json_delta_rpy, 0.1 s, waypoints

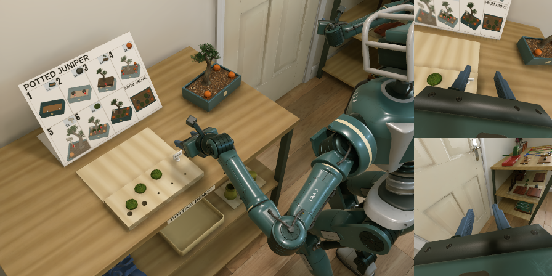R 516 -390 950, 58 -76 -30, -78 -62 4, 42. L 444 467 929, 81 -8 -58, -10 -100 -1, 53. Base. Camera -286 1052 1957, 49 -46 -74, -68 -73 0

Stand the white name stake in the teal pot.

{"right": {"position": {"x": -0.8, "y": 0.3, "z": 0.4}}, "left": {"position": {"x": -12.4, "y": 33.5, "z": -14.0}, "rotation": {"roll": 0.0, "pitch": -1.9, "yaw": -1.3}}, "base": {"forward": 0.1, "left": -0.5, "turn_left": 0.0}}
